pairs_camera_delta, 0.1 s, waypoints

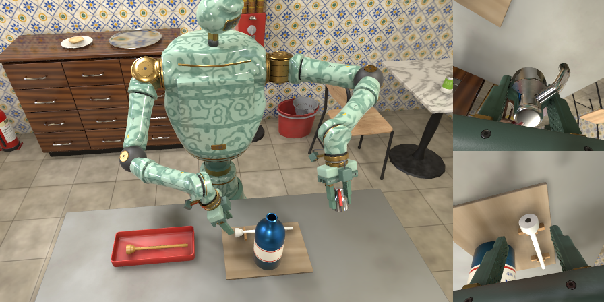R 9 244 1135, 44 67 60, -8 -64 77, 56. L 341 154 1014, 15 96 22, 92 -22 33, 45. Base. Camera 991, -1 -77 -64

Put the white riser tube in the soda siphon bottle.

R: position x=+5 y=+0 z=+2 rotation rx=-0.1 ry=+0.1 rz=-0.1 | L: position x=-1 y=-1 z=+0 rotation rx=+0.0 ry=+0.0 rz=+0.1 grip=-10 | base forward=+0 left=+0 turn_left=+0.0
